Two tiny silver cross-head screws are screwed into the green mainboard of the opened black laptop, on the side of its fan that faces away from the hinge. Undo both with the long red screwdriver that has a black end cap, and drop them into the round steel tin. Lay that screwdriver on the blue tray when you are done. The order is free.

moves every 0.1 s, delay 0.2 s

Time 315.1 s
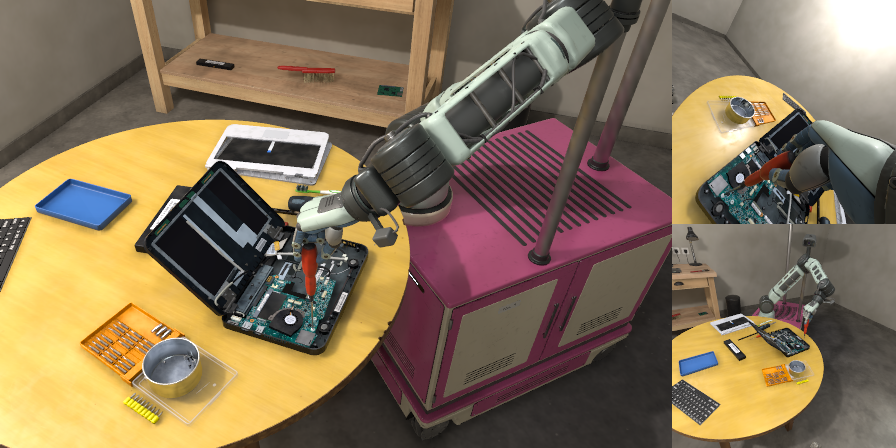C541 R494646402489599507402488517003t514533604i516562608m505534554r492532549l482532545e597588472

R501500501
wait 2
Rm500500499
Rm500499498
Rm499499498
Rm499499498
hold
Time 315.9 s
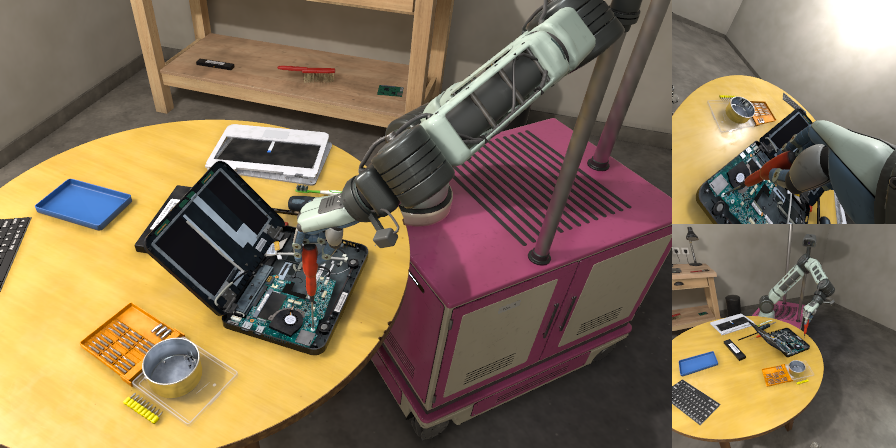C541 R494646402489599507402488517002t514533604i516562608m505534553r492532549l482532545e597588472

R500498501m500500501
R500497501
R500497501
Rm501501502
R500498501m501502502
Rm502502502
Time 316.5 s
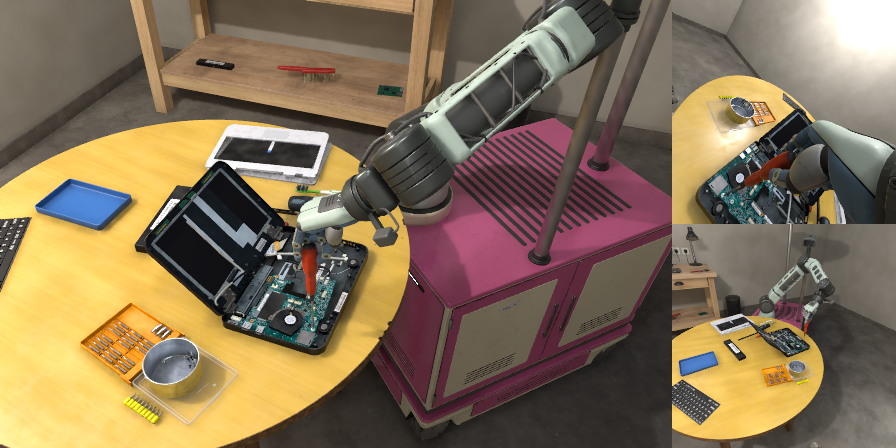C541 R494646402489599507402488517002t514533604i516562608m504533553r492532549l482532545e597588472

hold
R500500501m500500499
Rm499499498
R501500501
R501500501
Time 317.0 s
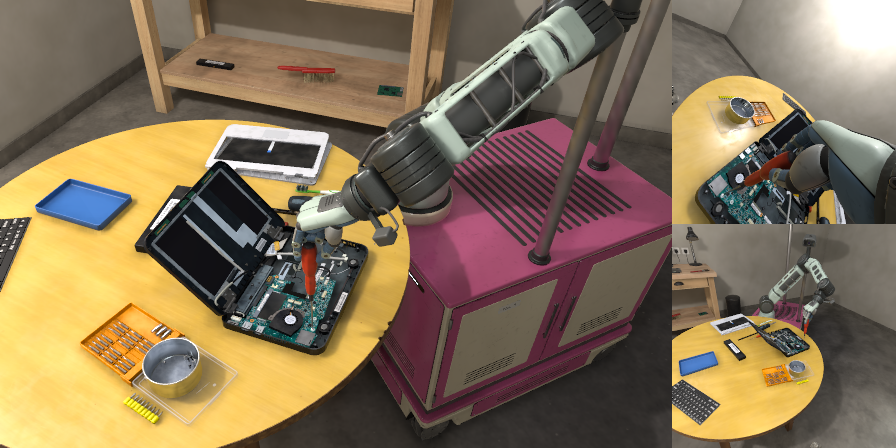C541 R493646402489599507402488517003t514533604i516562608m506535555r492532549l482532545e597588472

hold
hold
hold
hold
hold
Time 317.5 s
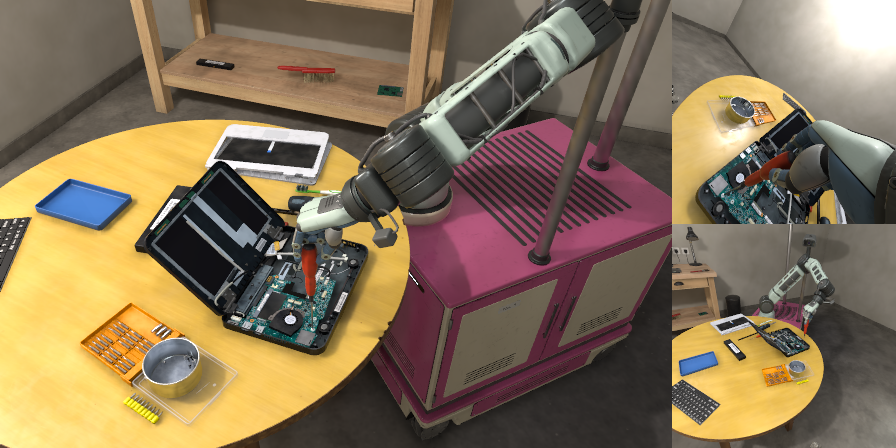C541 R494646402489599507402488517003t514533604i516562608m505534553r492532549l482532545e597588472

R500500501
R500501501500499500500
R501501501500496500500
R501501502500492500500m499499500
R501501503500487500500m499499501
R501501503500482500500
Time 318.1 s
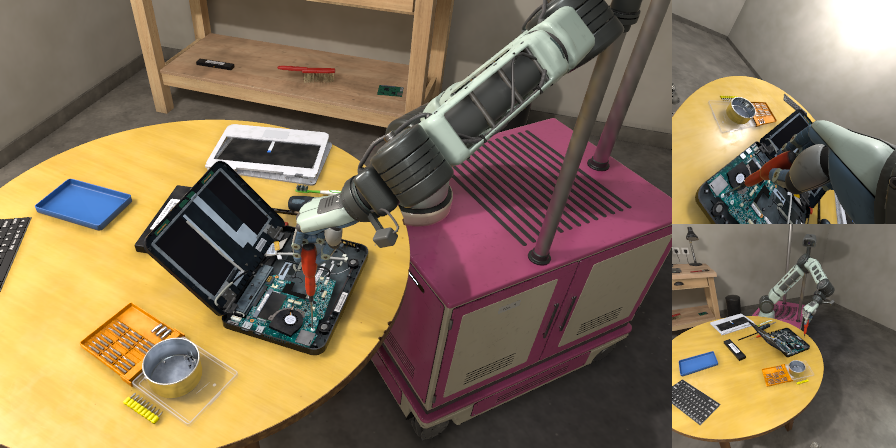C541 R494646402489599507402488514003t514533604i516562608m505534553r492532549l482532545e597587472

R500500502500479500500m499499501
R500500503500477500500m500499500
R500501503500477500500m501500500
R500501503500476499500
R500500503500476499500
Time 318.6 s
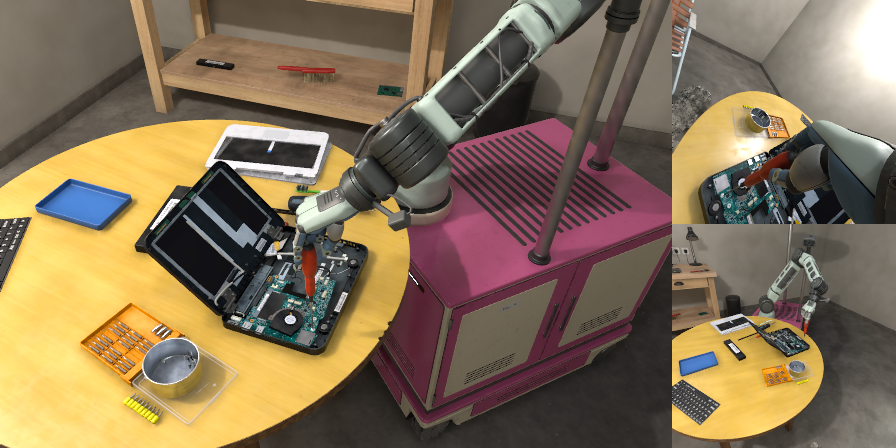C541 R493646403487599503402488482002t515533604i516562608m504533554r492532549l482532545e592578485

R500500503499477500500
R500501502499477500500
R500500502500477500500m499501499
R499501503500476500500m499502499
R499501502500476500500
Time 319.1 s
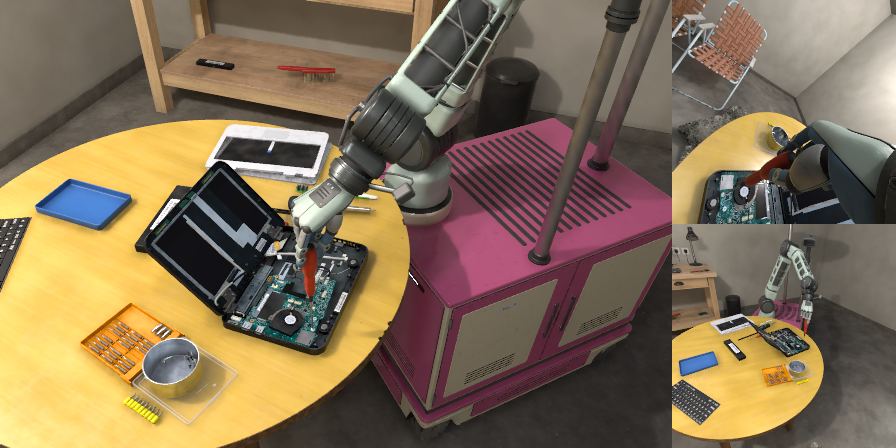C541 R493646403488599497419488443002t514533604i516562608m505533554r492532549l482532545e575567502

R499500503500476499500
R499500502500477499500m500500501
R499500502500477500500m501498502
R500500502500477500500
R499501502500477500500m501499501
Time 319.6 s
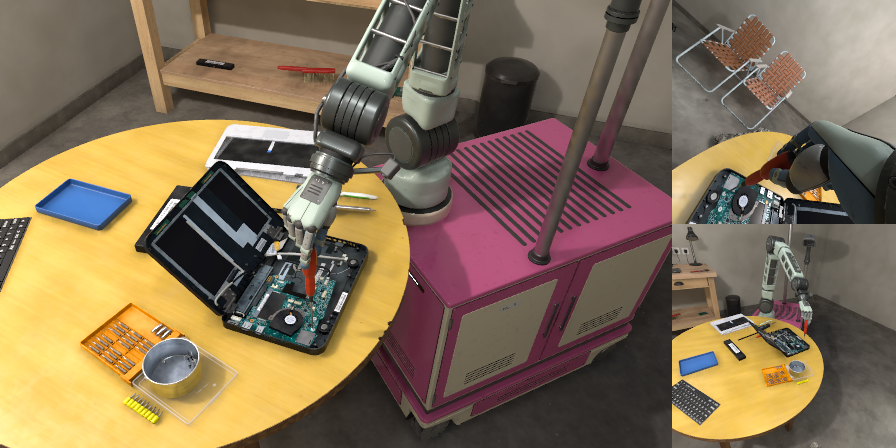C541 R492647404490599493451489413003t515533604i516562608m504535553r492532549l482532545e553561515

R499500501500476500500
R499500500500476499500m500500499
R499501499500476499500m499501499
R499501500500476500500
R499501499500476500500m498501499
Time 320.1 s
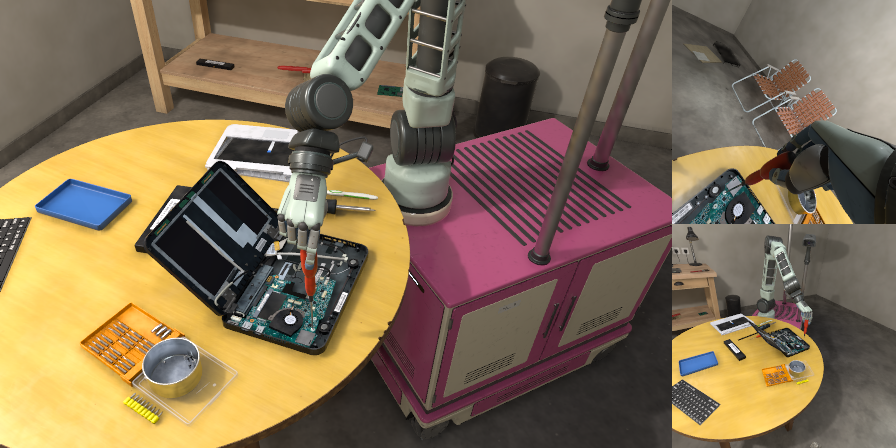C541 R491647404494599489492489401002t514533604i516562608m505533554r492532549l482532545e548562514

R499501499500477499500
R498501499500477499500
R499500499500477500500
R499501499500476500500
R499501499501476500500
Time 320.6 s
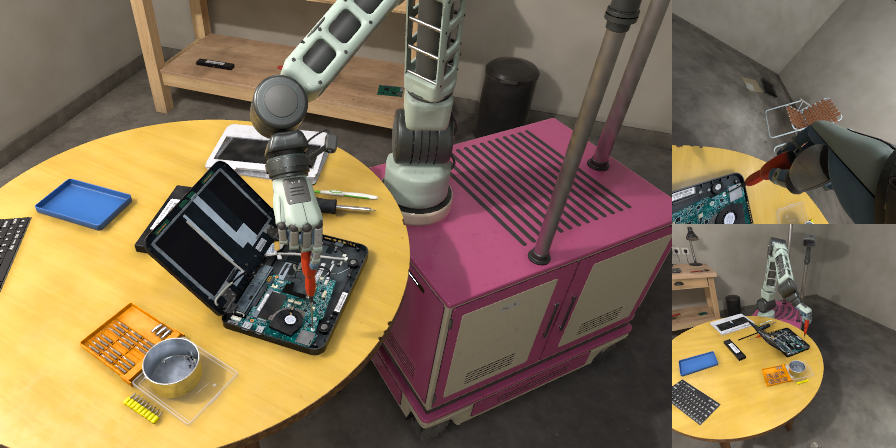C541 R490647404499599487534488407003t515533604i516562608m503535553r492532549l482532545e545564504

R499501499501476499500
R500501498500477499500m502498502
R500501498500477500500
R500501499501476500500
R500501499501477500500m502499501
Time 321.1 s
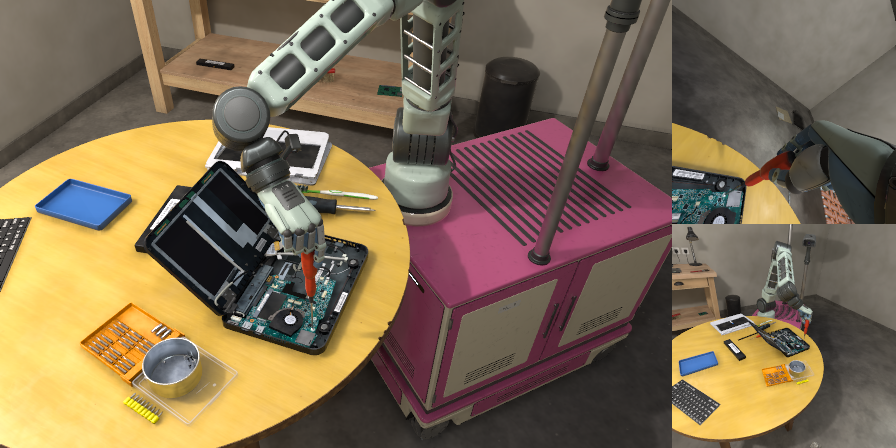C541 R490646403505599488571488430003t515533604i516562608m503534553r492532549l482532545e541569490

R500501499501481500500m501500500
R501501499501485500500m501501500
R501501499501490500500
R501501500501494500500
hold
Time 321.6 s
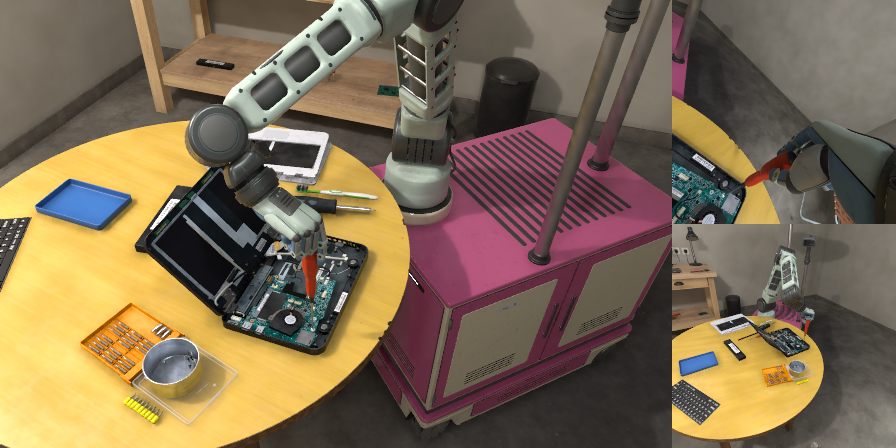C541 R490646402508599491591489461002t514533604i516562608m506533554r492532549l482532545e536574480

hold
R501499501500500500500m498500499
R501496501
R501493501e505501496
R501491501501501500500m498500500e508501495
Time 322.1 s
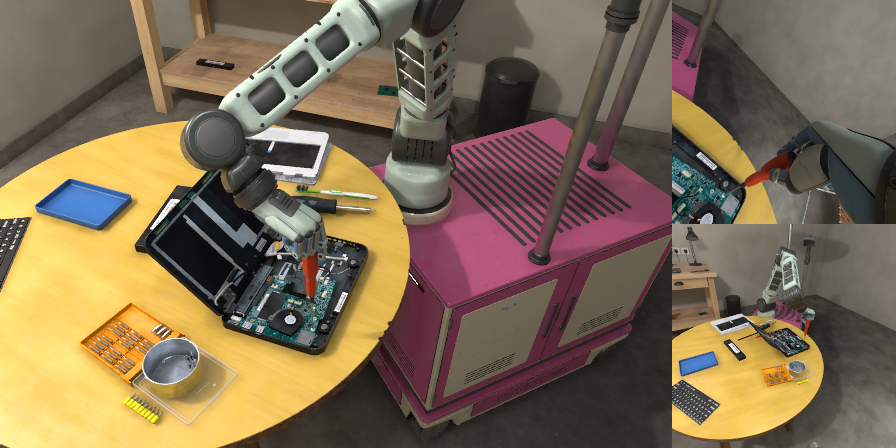C541 R490646402509599491593488466002t514533604i516562608m506534554r492532549l482532545e536575478

R501491501501507500500e510499499
R501490502500515500500e515494507
R502487504500530500500
R502485505500543501500
R503483505499549501500
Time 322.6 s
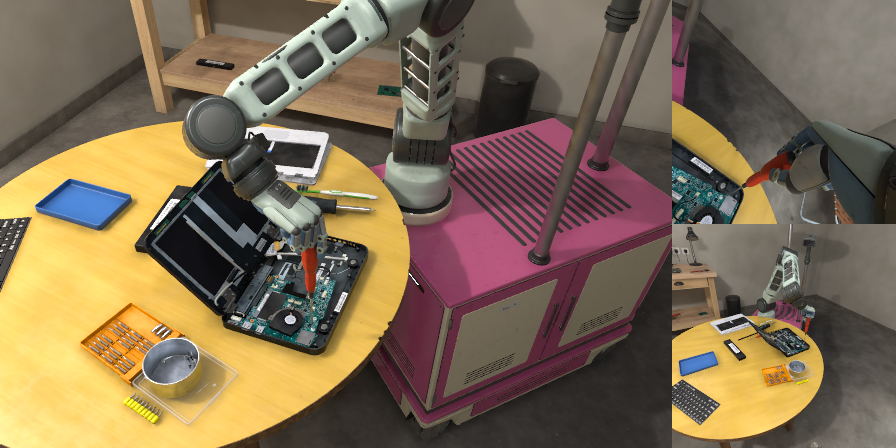C541 R490643402508599491589489455003t514533604i516562608m503534553r492532549l482532545e541574478

R504485504499549500500e519478562
R504488504500546500500e510482561
R504490503500541501500e504487553
R504492501500536501500e499492543
R504495500500529501500
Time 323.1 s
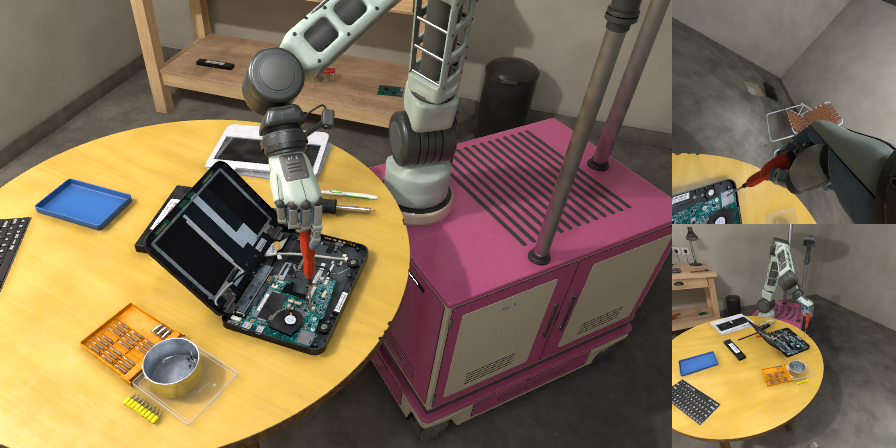C541 R491636404499599488526489404003t514533604i516562608m503534553r492532549l482532545e551563506

R503496500500525501500
R503497500499523500500
R503498500499522500500
R503499499500522500500
R503500499500523500500
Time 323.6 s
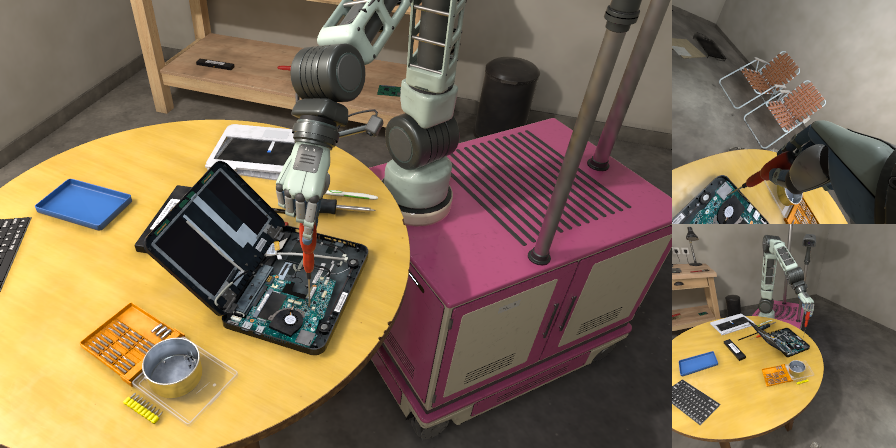C541 R492634404493599491472489405003t514533604i516562608m503534553r492532549l482532545e550561521

R502500499500524501500e515501490
R502501499500524501500e527502482
R503502498500530500500e548507466
R502505498500538500500e567516449
R503507497501542501500
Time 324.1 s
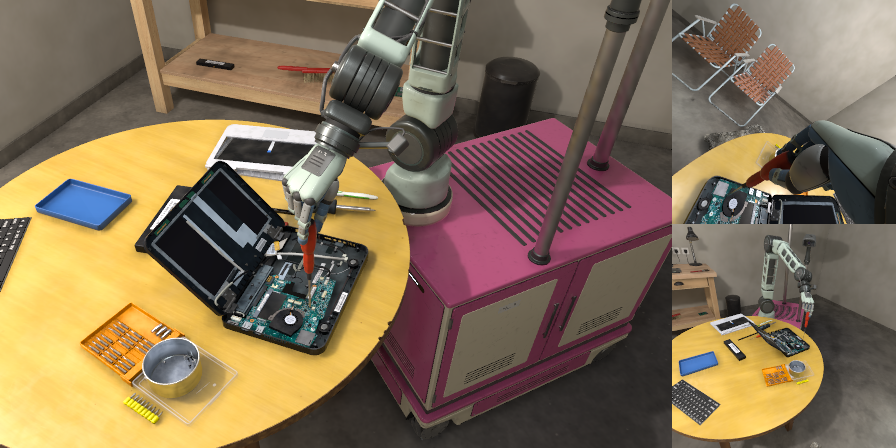C541 R493634404489599495435489424003t514533604i516562608m503534553r492532549l482532545e556561518

R502510497500545500500
R501513497500546500500
R500513497501543500500e532543434
R501511497501536500500e516537446
R500509498500527500500e507528461
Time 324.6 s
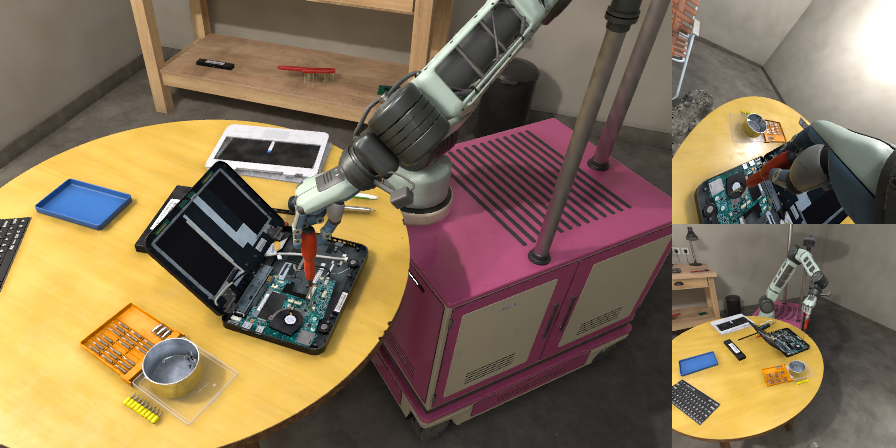C541 R493639403488599504401489493003t514533604i516562608m503534553r492532549l482532545e590577486

R500506499500518500500e502520474
R500502501500510500500e500511486
R501500501500505500500e499505493
R500499501500502500500
hold
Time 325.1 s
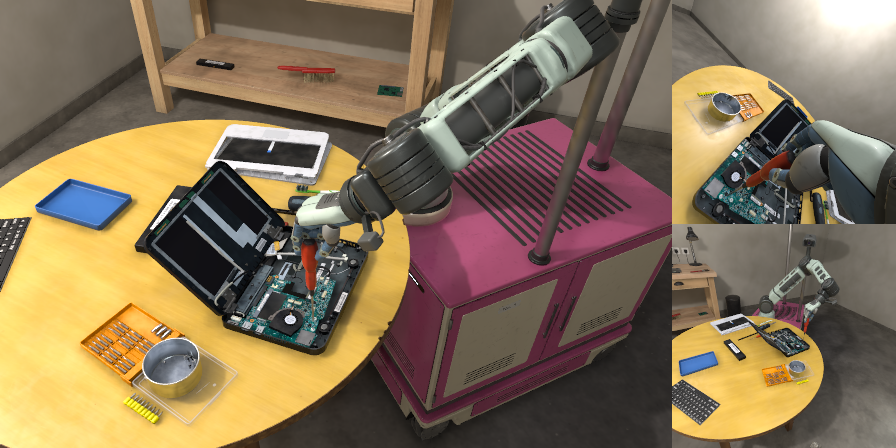C541 R494643401491599509408489537003t514533604i516562608m503534553r492532549l482532545e594590466

hold
R501499501
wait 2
R500500500500498500500
R500501499500496500500
R500502499500495500500
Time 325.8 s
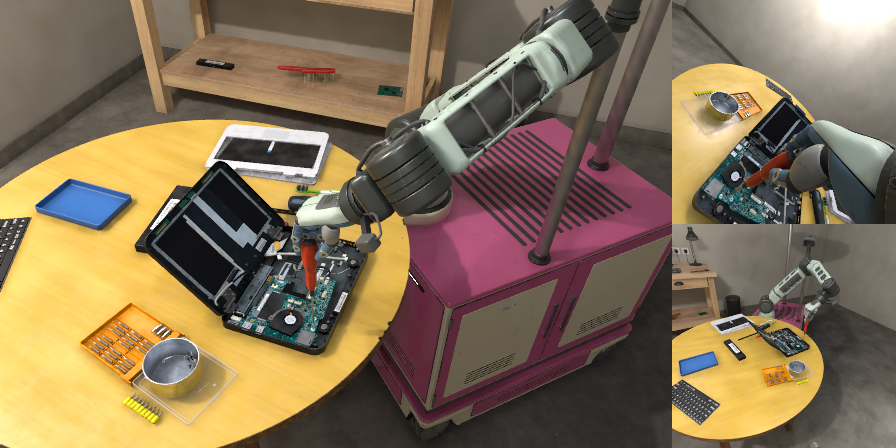C541 R494644401491599509408489539003t514533604i516562608m503534553r492532549l482532545e594591466

R500502499500495500500
R500502500
R500501501500499500500
R500500501
hold
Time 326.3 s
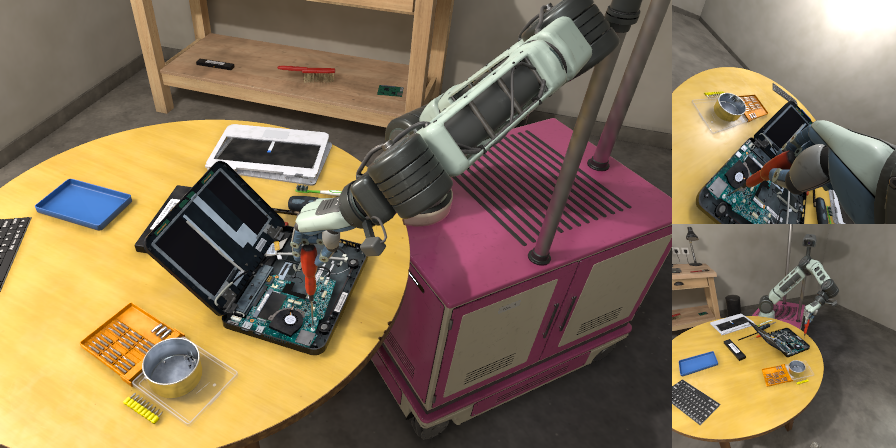C541 R493646401491599509406489532003t514533604i516562608m503534553r492532549l482532545e594590467

hold
R500499501
R500499500
R500499500
R500500501
R500500501
hold
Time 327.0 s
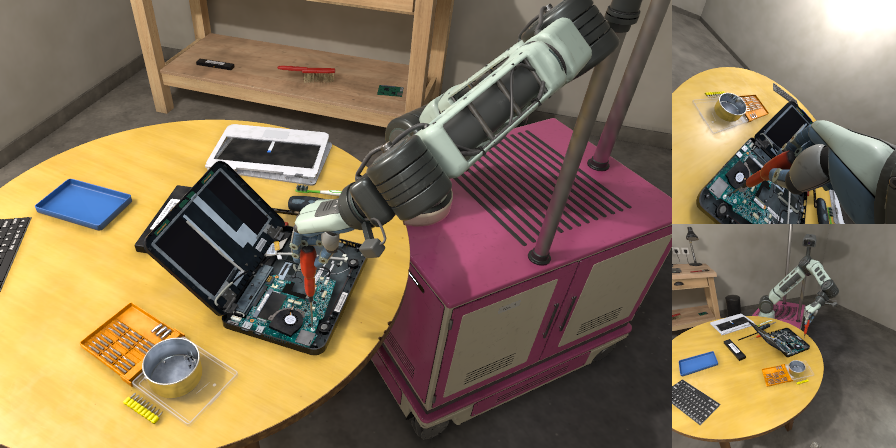C541 R493646400491599509406489532003t514533604i516562608m503534553r492532549l482532545e594590467

hold
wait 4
R500500501
hold
R501501501500498500500m502500500
R501501501500496500500m502500501
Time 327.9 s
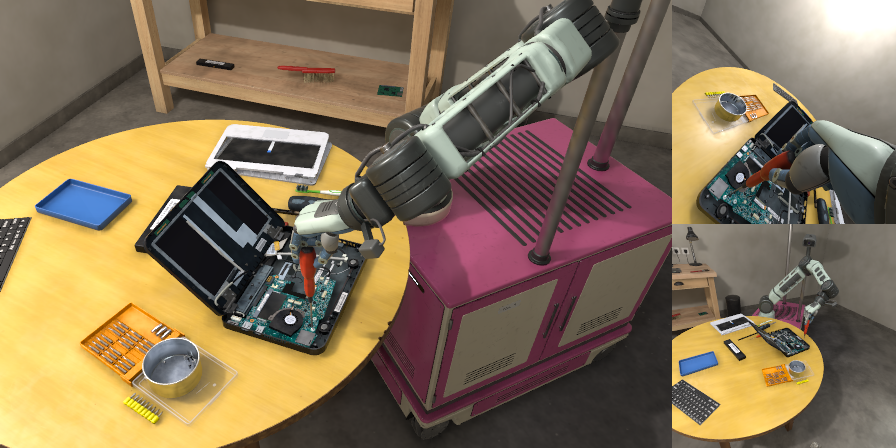C541 R493646400491599509406489532003t514533604i516562608m503534553r492532549l482532545e594590466

R501500502500491500500
R501500503500485500500m502500502
R502500503499480500500
R502500503499477500500
R502500503500474500500
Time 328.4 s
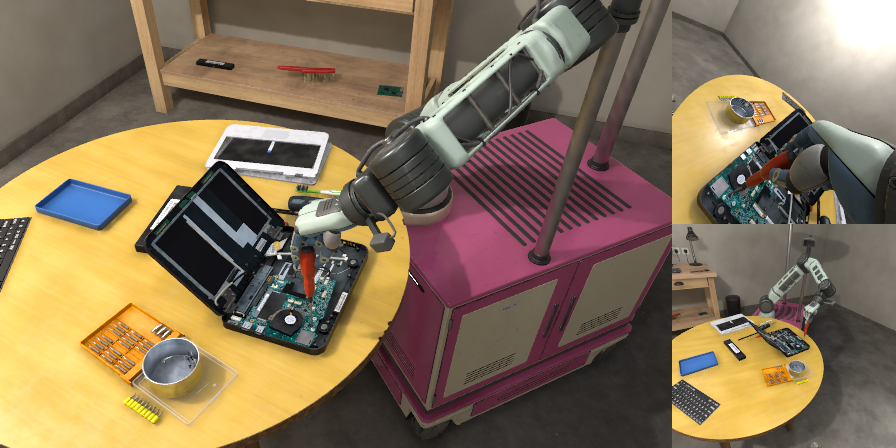C541 R493646401489599507402488515002t514533604i516562608m506534554r492532549l482532545e594587471

R501500503500473500500
R501500504500474500500
R501500504500474500500
R501500503499474499500
R500500503499474499500
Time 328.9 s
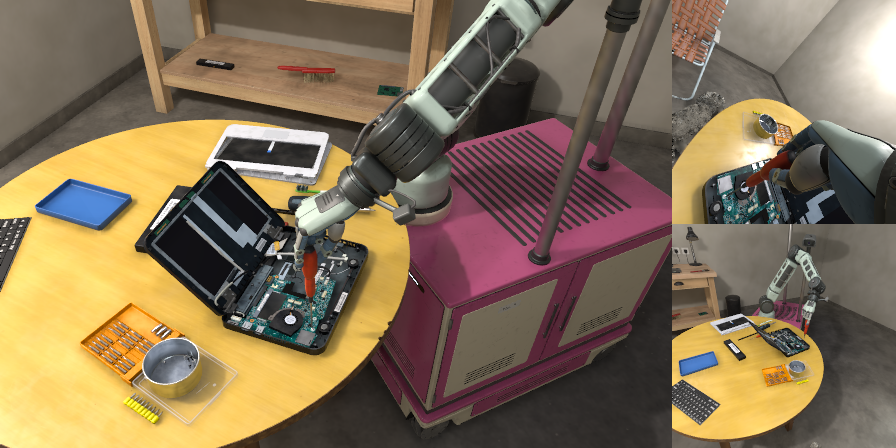C541 R494646402487599502406488468002t514533604i516562608m506534555r492532549l482532545e587575489

R500500504500473500500
R500500504500473500500
R500500503500474500500m498500499
R499499503500475500500
R499500504500474499500
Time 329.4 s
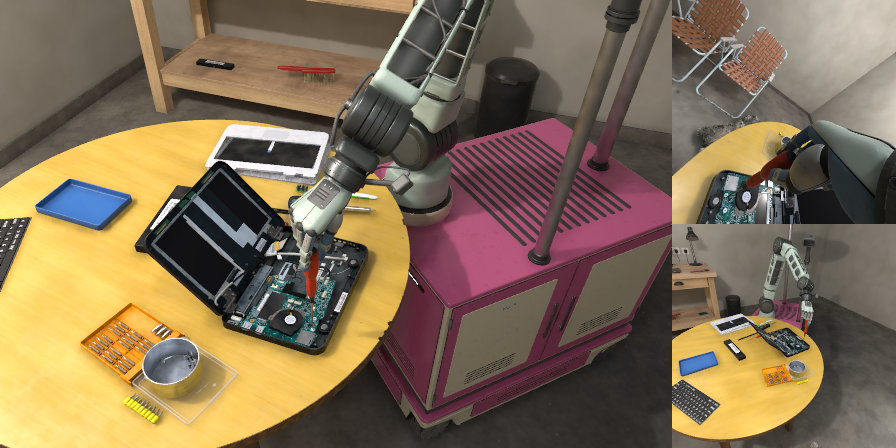C541 R493647403489599496433489427003t514533604i516562608m506534555r492532549l482532545e565564508

R499500503499475499500m499500499
R499500503499473499500m500500498
R499500503500472500500
R499500502500472501500
R499501500500473500500
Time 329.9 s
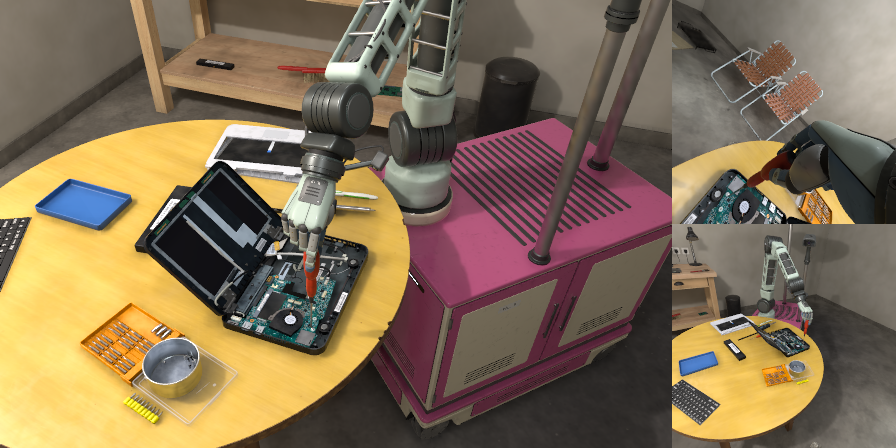C541 R493647404493599491473489404003t514533604i516562608m504534553r492532549l482532545e550561516

R499501500500473500500m500500502
R498501500500473500500m500500503
R498501501500473500500m500500505
R498501501500473500500
R498502500500473500500m500500502
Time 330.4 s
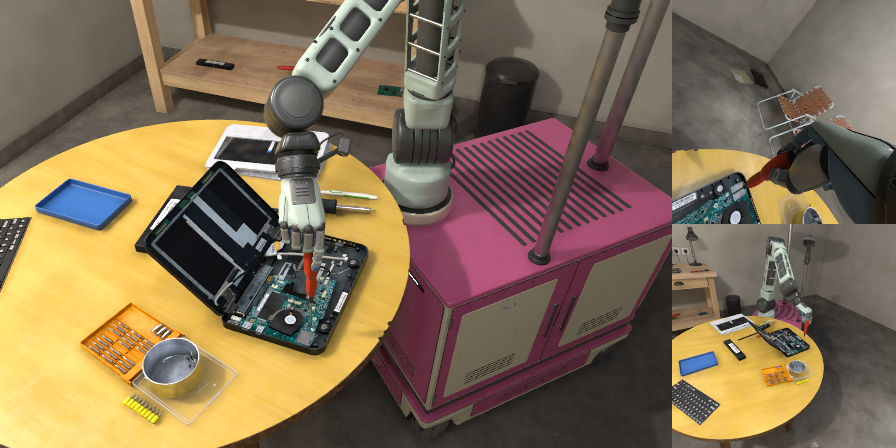C541 R492647404497599488518489402003t514533604i516562608m504534554r492532549l482532545e546563509

R498502500500473500500m500500499
R499501500501474500500
R499501499501473500500
R499502499501475500500m500500497
R499502500501478500500m500500496
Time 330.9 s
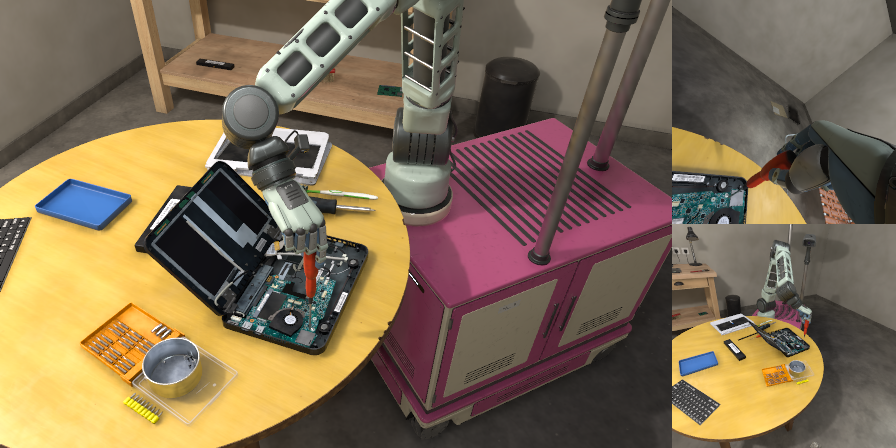C541 R491647404504599488566488426003t515533604i516562608m505534556r492532549l482532545e542567495

R499501500501482500500m500500495
R500501500501488500500
R500501500501494500500m500500499
Rm500499502
hold
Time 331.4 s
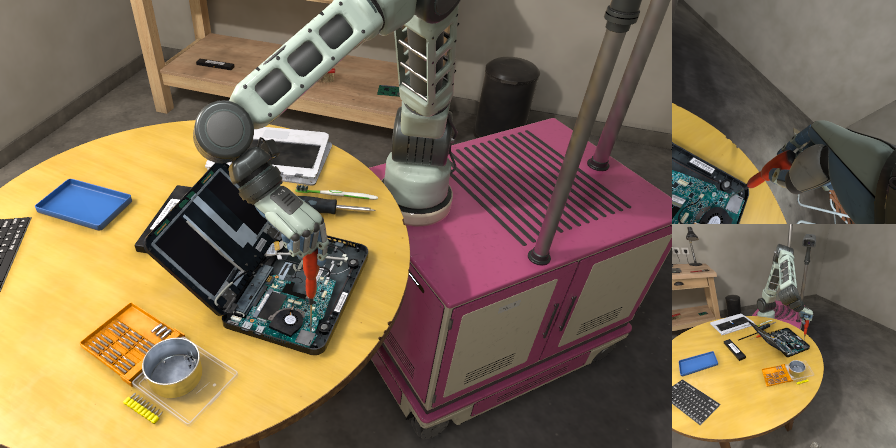C541 R490647403508599490586488451003t515533604i516562608m505534550r492532549l482532545e537572484

hold
R501498501
R501494501
R502491501m500501501e506500498
R501489501e508500498
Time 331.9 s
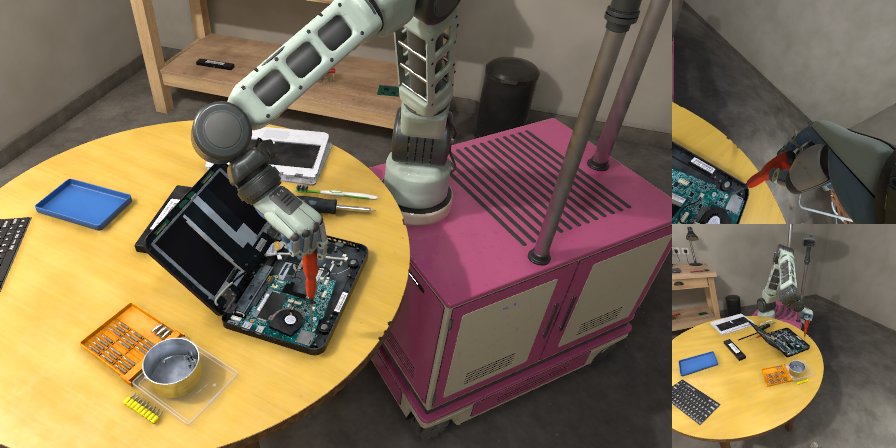C541 R490647403508599490587488451002t514533604i516562608m505533552r492532549l482532545e537573483

R502490501500506500500m500501502e511498502
R502490502500516500500m500501502e516494509
R503487502501530500500m500501502e521486528
R504484503501543501500
R504483503500548500500
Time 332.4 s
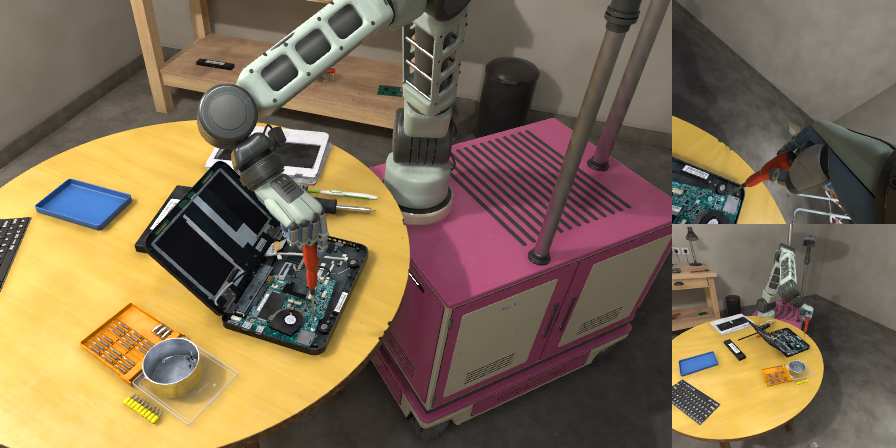C541 R490642403506599490577488437003t514533604i516562608m505534555r492532549l482532545e542571484

R505485502500548500500
R504489501500542500500
R503492501500534501500
R503494500500530501500
R503494499500527500500
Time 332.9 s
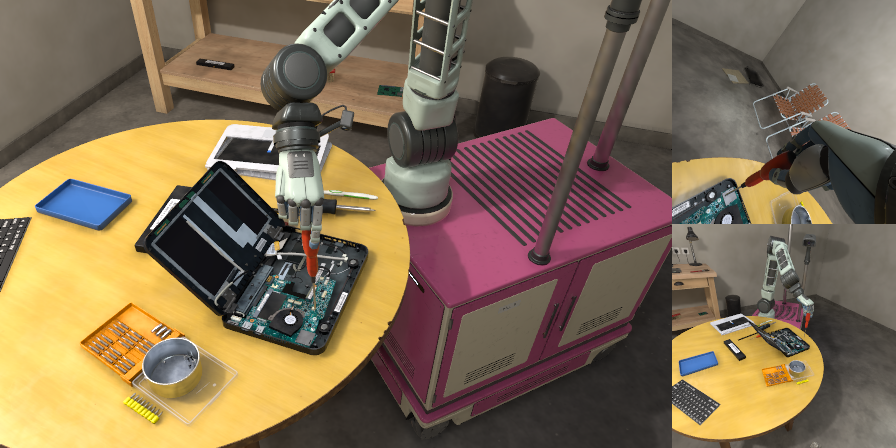C541 R492636404498599489506489401003t514533604i516562608m505535555r492532549l482532545e551562511

R503496499499525500500
R503497499499524500500
R503497499500524500500
R502499499500525500500
R501500499500528500500
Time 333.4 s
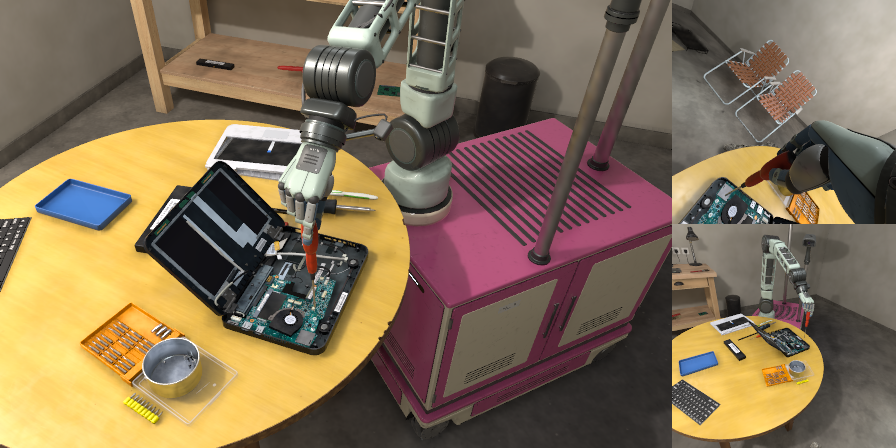C541 R493634404493599491460489409003t514533604i516562608m505535555r492532549l482532545e550561522

R501501498500531500500
R502501498500533501500
R502504498500539501500
R502507498500544500500
R502510496500547500500
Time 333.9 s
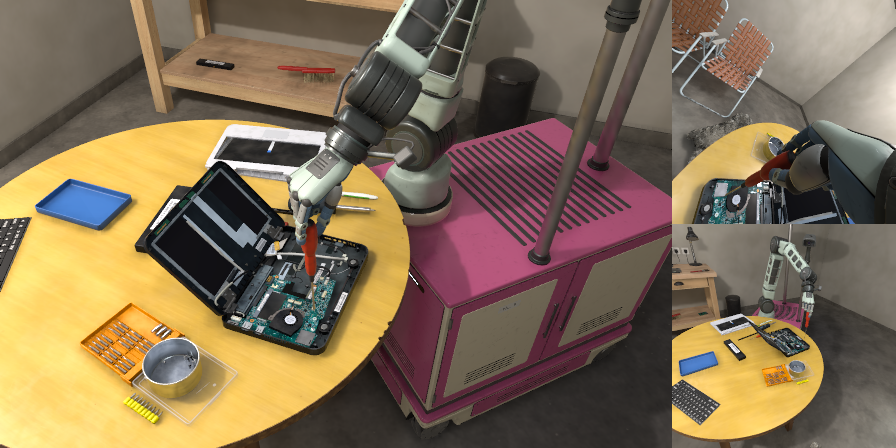C541 R493634403489599496421489439003t514533604i516562608m505535555r492532549l482532545e563562513

R500512497500548500500
R500514497500545500500e528545432
R500513498500540500500e512539443
R500510499500530500500
R500506499500521500500
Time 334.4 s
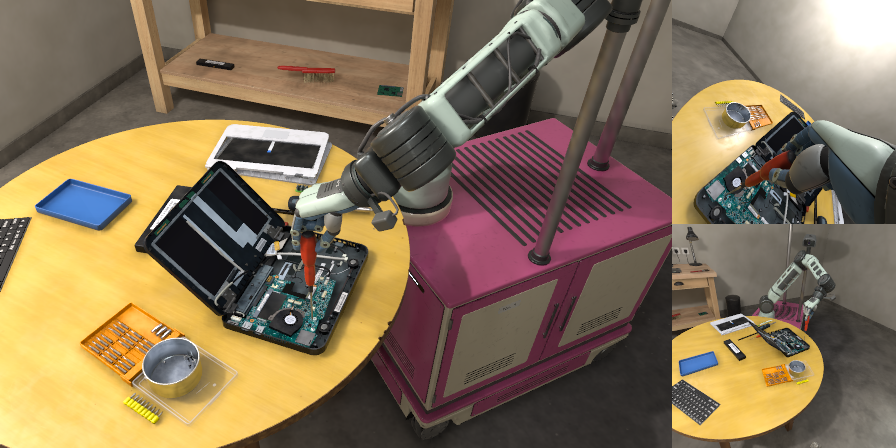C541 R493641402490599505404489526003t514533604i516562608m505535555r492532549l482532545e592583477

R500503500500513500500
R500501501500506500500
hold
hold
R500498501500500500500
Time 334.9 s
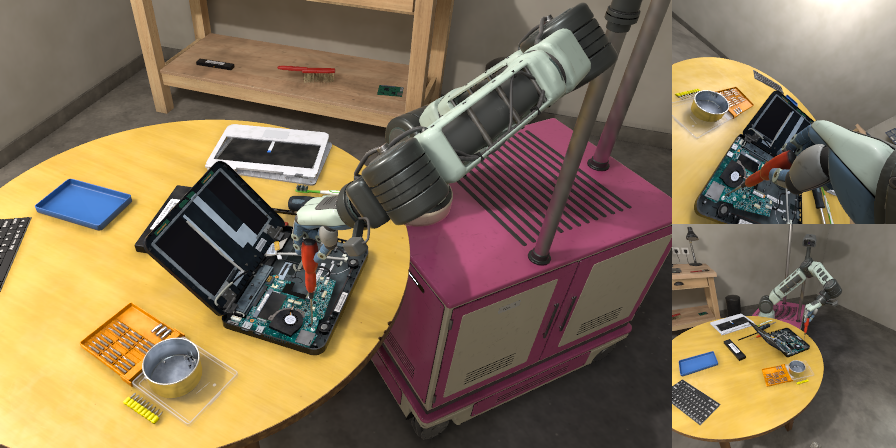C541 R493644401491599508416489553003t514533604i516562608m505535555r492532549l482532545e593593462

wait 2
R501499501500498500500
R501498502500495500500
R500498502501490500500
R500498502501487500500
R501498502501489500500
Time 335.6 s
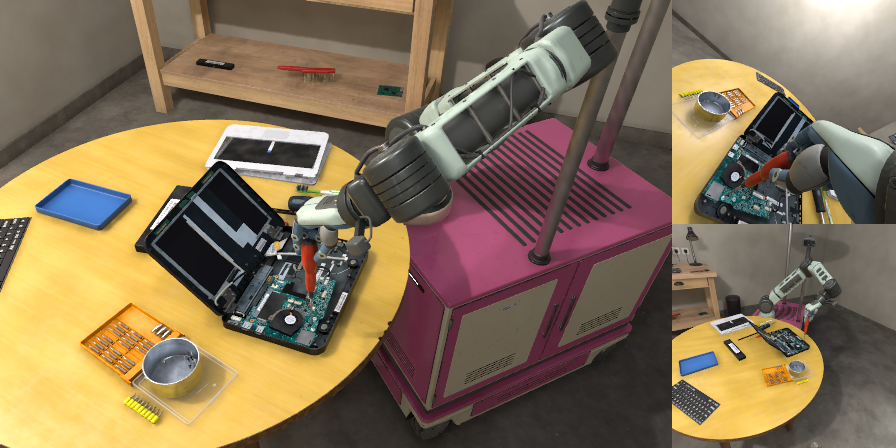C541 R493644401491599508413488548003t514533604i516562608m505535555r492532549l482532545e593593463

R501498502500493500500
hold
R500499501500499500500
hold
hold
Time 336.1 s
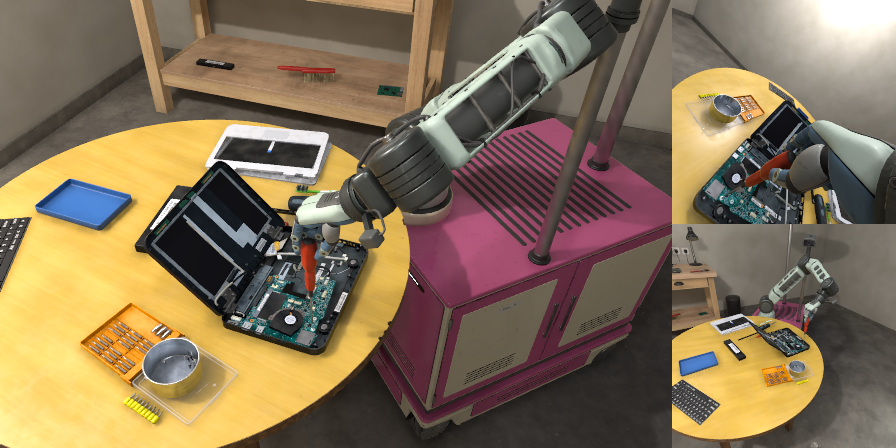C541 R493643402490599508407488535003t514533604i516562608m505535555r492532549l482532545e594589468

hold
R501500501
R501501501
R501502501
R501503501
R501503501
R500502501
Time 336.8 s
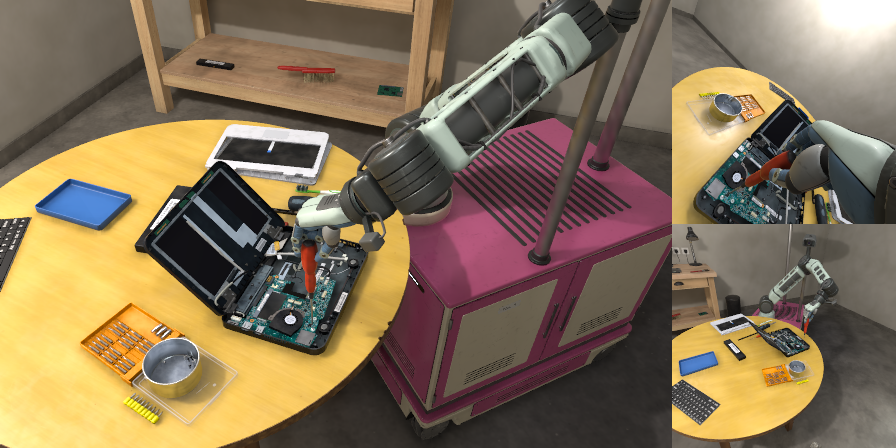C541 R493645402490599508407488535003t514533604i516562608m505535555r492532549l482532545e594589468

Re498498502
hold
hold
R501499501
hold
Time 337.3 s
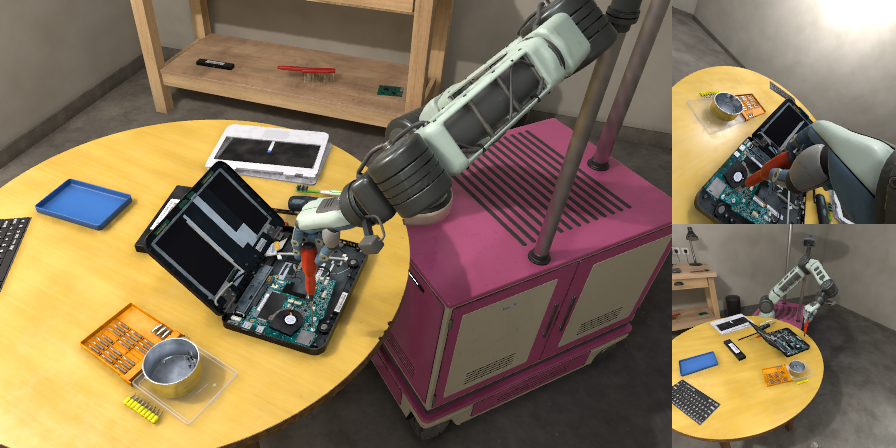C541 R493646402490599508407488535003t514533604i516562608m505535555r492532549l482532545e594589468

hold
hold
R500499501
hold
R500500501
hold
R501500501
hold
hold
Rm500498497
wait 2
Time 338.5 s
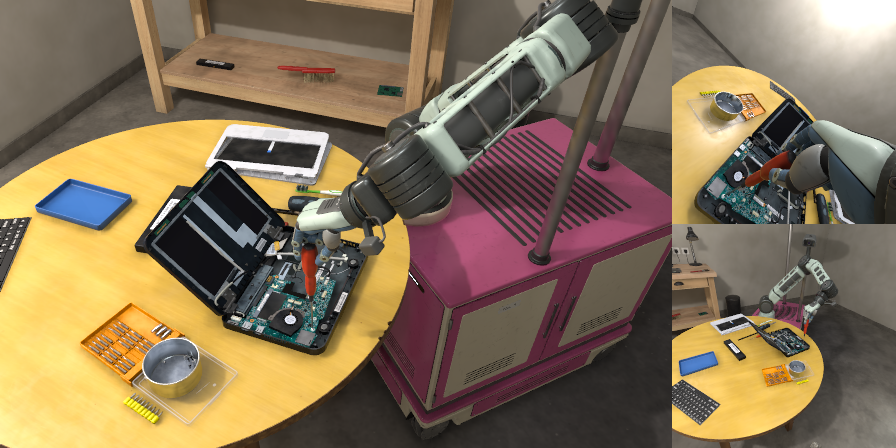C541 R494646402490599508407488535003t514533604i516562608m505535555r492532549l482532545e594589468

R500499501m500498498
R500498501m500499499
R500497501
hold
R501498500
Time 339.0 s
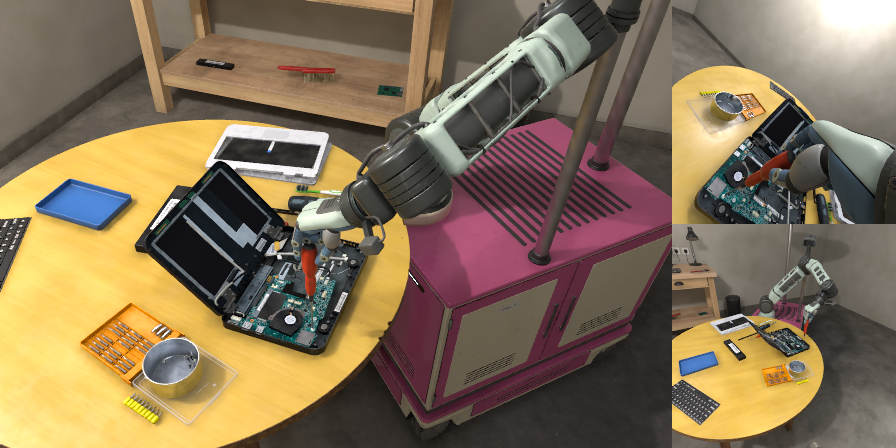C541 R493646402490599508407488535002t514533604i516562608m505532552r492532549l482532545e594589468

hold
hold
R500500502
hold
R501500501
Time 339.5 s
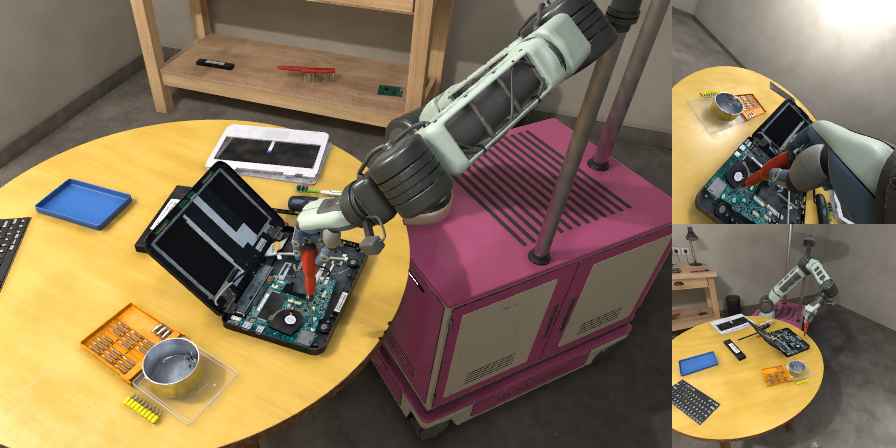C541 R494646401490599508407488535002t514533604i516562608m505532552r492532549l482532545e594589468

hold
hold
R500500501
hold
hold
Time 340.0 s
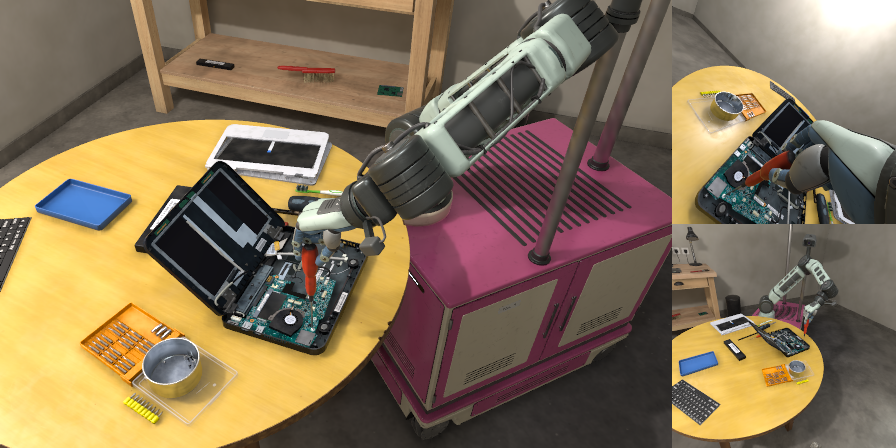C541 R494646401490599508407488535002t514533604i516562608m505532552r492532549l482532545e594589468

Rm500503503
Rm500503502
Rm500503502
R500500501500498500500m500502502
R501500501500494500500m500501502
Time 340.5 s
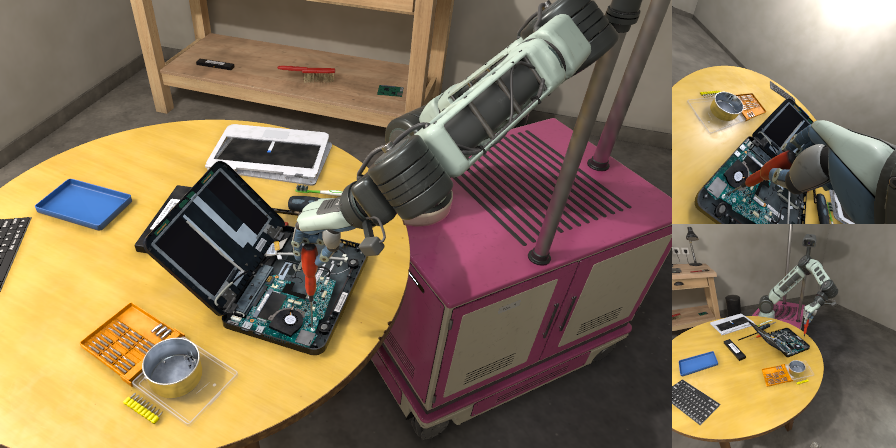C541 R494646402490599508407488535003t514533604i516562608m505535554r492532549l482532545e594589468

R501500502500489500500m500499502
R501500503500484500500
R501500503499480500500
R501500503500478500500
R500500503500477500500m500499497
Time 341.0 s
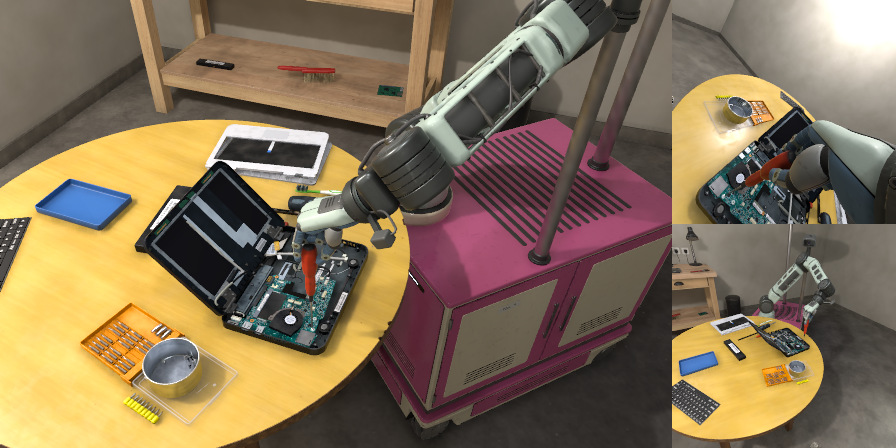C541 R493646402489599506402488517003t514533604i516562608m505535555r492532549l482532545e594585473

R500500503500477500500
R500500504500477499500m500499496
R500500504500477499500m500498497
R500500503499477500500
R500500503499477500500m499499500
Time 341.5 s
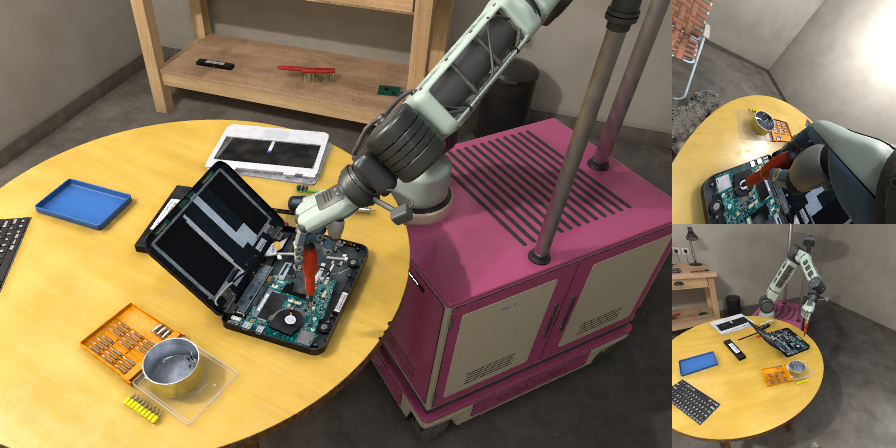C541 R493646403488599501404489475003t515533604i516562608m505534552r492532549l482532545e587574489

R500500503500476500500
R499500503500477500500
R499500502500477500500
R499500502500477500500
R499500502500477499500m501502503
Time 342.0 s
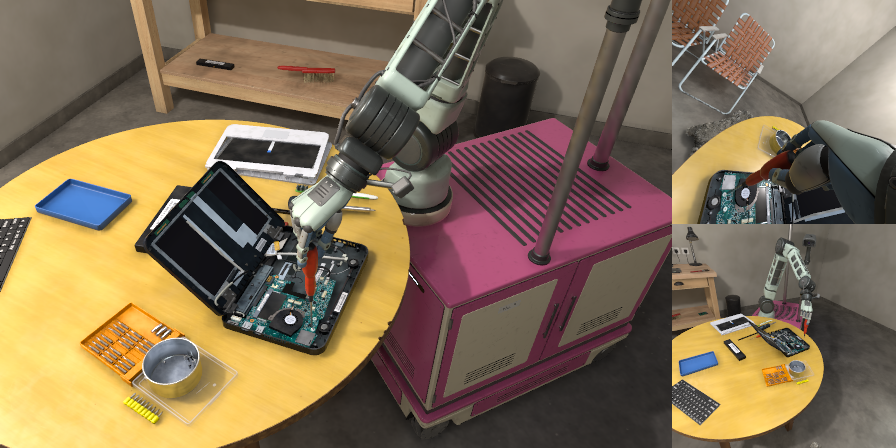C541 R493646404489599496424488436002t515533604i516562608m504532552r492532549l482532545e570565506

R499500503500477499500m502502503
R498500503500477500500m502502503
R499500502500477500500m501502503
R498501501500477500500
R499501501500477499500m499500501
